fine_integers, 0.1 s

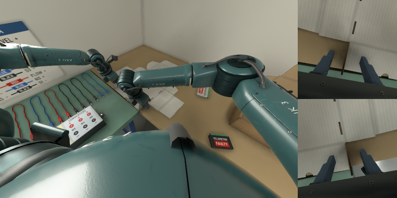R 395 121 32, 26 -15 -95, -49 -87 0, 57. L 506 318 30, 27 -15 -95, -50 -87 0, 60. Base. Head 14 52. Camera 103 18 460, 60 15 -78, 24 -97 0
39511,12112,3165,29290,-7707,4542,5729,50618,31758,2986,29273,-7814,4652,5964,0,0,0,2423,8999

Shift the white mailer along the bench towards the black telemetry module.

39658,12357,3165,29248,-7824,4526,1729,50788,31905,2986,29256,-7828,4652,1964,-13,13,-2,2427,8999
